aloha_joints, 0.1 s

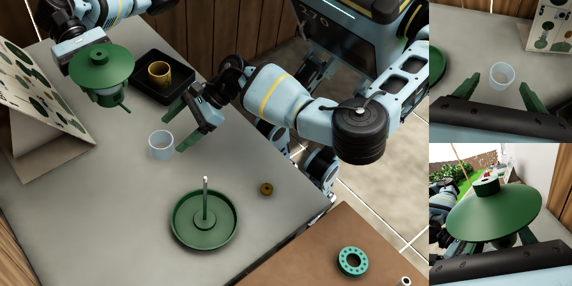R joints 99 23 -30 56 -72 84 -63, 677 -139 249, 7 95 -31, 100 -8 0, 59. L joints 116 9 -103 101 30 -71 -89, 565 -79 64, 73 -25 -64, -32 -95 1, 85. Torso joints 337. Camera 948 444 889, -42 -42 -80, -73 68 2
[2.024, 0.151, -1.797, 1.768, 0.517, -1.237, -1.556, 0.78, 1.727, 0.409, -0.532, 0.986, -1.249, 1.469, -1.097, 0.53, 0.337]

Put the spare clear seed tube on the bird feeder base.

[1.999, 0.115, -1.814, 1.664, 0.509, -1.179, -1.580, 0.78, 1.728, 0.409, -0.532, 0.988, -1.248, 1.469, -1.095, 0.40, 0.336]
